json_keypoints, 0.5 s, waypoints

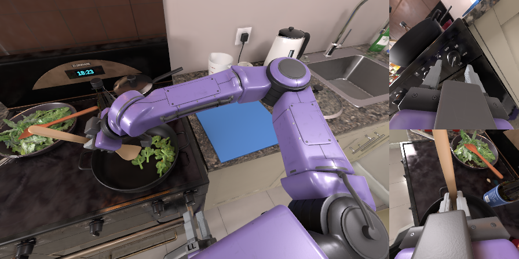R 484 103 1076, 45 64 -62, 89 -37 26, 16. L 238 -90 848, 99 -17 0, -11 -63 -77, 56. Base. Head -26 50. Camera 120 -34 1445, 58 -28 -77, -44 -90 0
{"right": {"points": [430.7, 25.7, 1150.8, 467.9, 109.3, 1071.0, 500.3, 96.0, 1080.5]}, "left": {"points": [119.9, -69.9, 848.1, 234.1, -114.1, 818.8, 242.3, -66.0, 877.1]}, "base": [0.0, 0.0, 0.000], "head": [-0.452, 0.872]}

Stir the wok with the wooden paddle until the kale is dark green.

{"right": {"points": [420.1, 22.5, 1115.5, 470.9, 99.8, 1038.3, 488.3, 90.9, 1043.5]}, "left": {"points": [119.8, -69.4, 848.3, 233.9, -113.7, 819.0, 242.2, -65.6, 877.3]}, "base": [0.1, 0.0, 0.000], "head": [-0.451, 0.871]}
